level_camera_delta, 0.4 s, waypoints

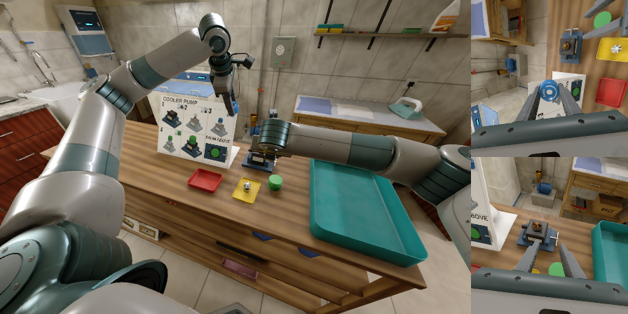R 140 394 499, 18 74 65, 97 0 -26, 51. L -13 243 609, 15 88 45, -12 46 -88, 45. Camera 1383, 0 63 77, 100 0 0

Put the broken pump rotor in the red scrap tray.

R477478577504474499495 L438452511521500493484
